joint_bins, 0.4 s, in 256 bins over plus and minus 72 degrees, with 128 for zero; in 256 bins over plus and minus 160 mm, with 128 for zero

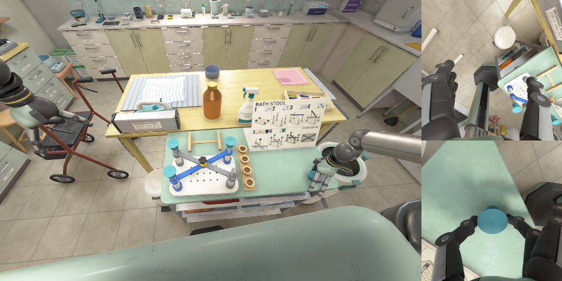R joints 85 83 -127 87 -48 1 -52, 347 -600 32, 0 0 -100, -84 55 0, 45, tips 0 -32 145, 23 103 129, 0 30 146, -23 102 129. L joints 136 55 -136 95 -82 24 -108, 516 427 366, -1 0 -100, 65 -76 -1, 126, tips 0 76 145, 23 -74 147, 0 -74 147, -23 -74 147. Torso joints 842. Base. Camera 127 -13 759, 59 -10 -80, -16 -99 0

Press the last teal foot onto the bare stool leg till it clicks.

128 128 128 128 128 128 128 45 128 136 126 128 127 130 128 114 124 128 126 130 128 128 128 128 128 128 128 255 128 128 128 128 128 128 128 128 128 128 128 128 128 128 128 128
